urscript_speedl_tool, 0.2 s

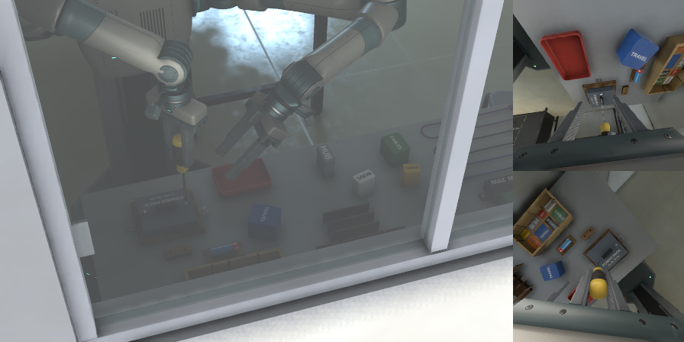R -180 1259 1317, -1 100 0, -81 -1 59, 29. L -83 1311 1353, -64 75 -19, 28 0 -96, 70. Base. Camera 1446, -1 70 71, 100 1 0

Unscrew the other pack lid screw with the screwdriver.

speedl(in_tool([0.002, 0.001, 0.003, -0.01, 0.00, 0.66]), a=5) # right
rq_move(255) # right
speedl(in_tool([0.000, 0.000, 0.000, 0.00, 0.00, 0.00]), a=5) # left
rq_move(116) # left
set_base([0.000, 0.000, 0.00])
